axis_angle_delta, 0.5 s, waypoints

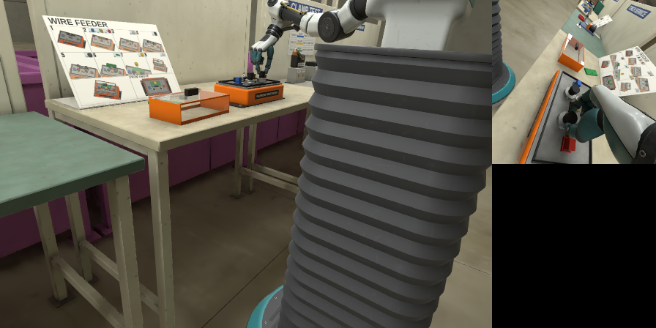R 567 -334 969, 0 0 -100, 21 98 0, 13, tips 15 27 125, 16 66 126, 6 43 74, -10 40 66, -21 39 59. Base. Camera -147 739 1089, 54 -75 -38, -80 -60 6

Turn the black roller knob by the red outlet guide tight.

position: 0.0 -0.1 0.0; rotation: -0.01 0.00 -1.00 43.3; gripper: 0.0; thumb: 0.2 2.0 -0.6; index: 0.3 -2.0 -0.7; middle: 0.0 0.0 -0.5; ring: 0.0 0.0 -0.5; little: 0.1 0.0 -0.3
base: 0.0 0.0 0.0
